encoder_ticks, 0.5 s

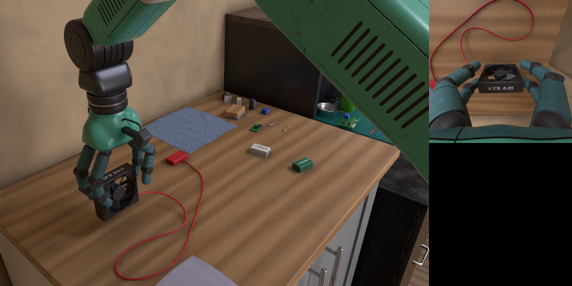R joints 1 49 78 0 53 -91, 642 -13 100, 0 0 -100, 0 100 0, 67, tips 18 -42 146, 18 41 147, -18 46 147, -18 -46 147. Torso joints 887. Camera 167 296 499, 56 -66 -50, -76 -65 1
2062,2611,2931,2047,2652,1010,67,18,-42,146,18,41,147,-18,46,147,-18,-46,147,887

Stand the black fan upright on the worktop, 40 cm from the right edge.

2108,2530,3106,2047,2557,965,67,18,-42,146,18,42,147,-18,28,145,-18,-27,145,887
